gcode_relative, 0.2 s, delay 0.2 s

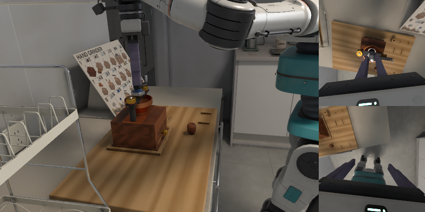R 305 6 347, 0 0 -100, 0 -100 0, 128. L 427 482 217, 0 0 -100, 64 -77 0, 24. Base. Camera -36 998 415, 56 -74 -38, -81 -58 -5

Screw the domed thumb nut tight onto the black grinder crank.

T2 G91 G1 X-0.9 Y0.0 Z0.0 A0.1 B-0.3 C-2.4 S33.8
